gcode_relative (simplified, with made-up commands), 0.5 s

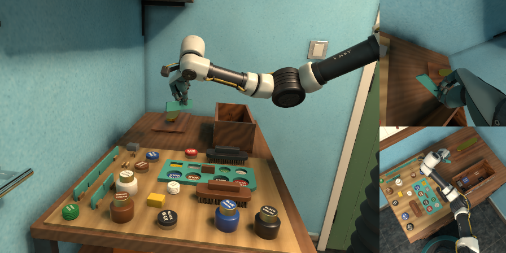R 390 -679 177, -35 -12 -93, 29 -96 2, 1, tips 15 38 125, 24 54 125, 7 55 126, -10 41 58, -22 41 53. Base. Camera 728 187 395, -37 -87 -32, -92 38 5

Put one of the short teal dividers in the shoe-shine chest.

G91 G1 X1.2 Y-0.1 Z-0.7 A0.0 B0.0 C0.0 S0.1
M100 (thumb) 1.1 0.5 0.2
M100 (base) 47.9 67.3 -13.7
